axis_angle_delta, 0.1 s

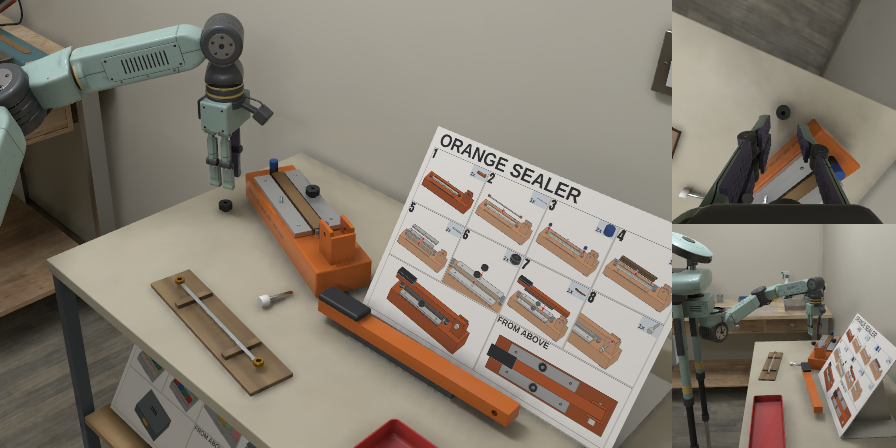R 742 26 921, 0 0 -100, 94 34 0, 34. Base. Camera -86 -970 1630, 63 56 -53, 68 -73 3

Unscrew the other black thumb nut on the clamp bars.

position: 0.7 -1.6 2.7; rotation: 0.00 0.00 -1.00 8.5
base: 0.0 0.0 0.0
